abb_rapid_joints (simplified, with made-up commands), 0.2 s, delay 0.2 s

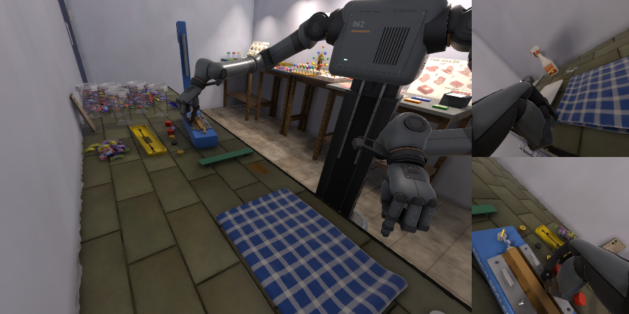R joints -5 60 -1 98 53 -51 12, 532 -509 70, 1 2 -100, 100 -5 1, 5, tips 12 31 122, 25 61 123, 6 44 65, -13 41 57. L joints 15 43 -43 104 -15 -71 84, 599 253 72, 31 15 -94, -85 -40 -34, 0, tips 24 -44 81, 24 -47 124, 6 -44 75, -13 -41 67. Torso joints 660. Base. Camera 1031 228 395, -64 -59 -50, -69 72 4
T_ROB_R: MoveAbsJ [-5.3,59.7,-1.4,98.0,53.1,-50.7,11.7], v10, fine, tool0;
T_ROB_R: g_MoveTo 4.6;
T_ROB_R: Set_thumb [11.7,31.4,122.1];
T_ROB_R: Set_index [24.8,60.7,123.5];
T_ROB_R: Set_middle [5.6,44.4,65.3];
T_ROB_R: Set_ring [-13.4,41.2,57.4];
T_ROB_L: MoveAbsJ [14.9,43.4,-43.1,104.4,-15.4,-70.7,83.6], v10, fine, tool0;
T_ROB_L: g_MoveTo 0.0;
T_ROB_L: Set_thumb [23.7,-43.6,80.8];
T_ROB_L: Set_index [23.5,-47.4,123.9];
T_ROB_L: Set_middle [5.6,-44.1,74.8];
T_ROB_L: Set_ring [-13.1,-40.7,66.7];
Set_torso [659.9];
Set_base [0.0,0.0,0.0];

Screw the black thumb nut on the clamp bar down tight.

T_ROB_R: MoveAbsJ [-5.6,59.4,-1.5,98.0,51.7,-50.3,12.5], v10, fine, tool0;
T_ROB_R: g_MoveTo 6.8;
T_ROB_R: Set_thumb [12.1,30.4,122.4];
T_ROB_R: Set_index [24.8,62.0,123.6];
T_ROB_R: Set_middle [5.6,45.4,64.8];
T_ROB_R: Set_ring [-13.2,41.3,57.2];
T_ROB_L: MoveAbsJ [15.0,43.4,-43.2,104.3,-15.4,-70.8,83.6], v10, fine, tool0;
T_ROB_L: Set_thumb [23.7,-44.0,80.9];
T_ROB_L: Set_index [23.3,-46.8,123.9];
T_ROB_L: Set_middle [5.6,-43.9,75.4];
T_ROB_L: Set_ring [-13.5,-40.7,66.6];
